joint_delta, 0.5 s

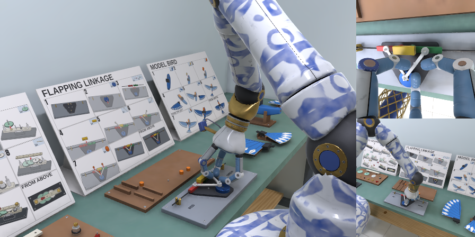R joints -2 43 -40 116 63 52 25, 451 -129 31, 13 30 -94, -24 -92 -33, 20, tips 0 -18 133, 16 9 132, -15 9 132. Torso joints 523. Base. Camera -156 478 485, 74 -59 -32, -62 -79 1

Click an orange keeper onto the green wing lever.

R417518451425444496695501t500500500i501500500m501499500
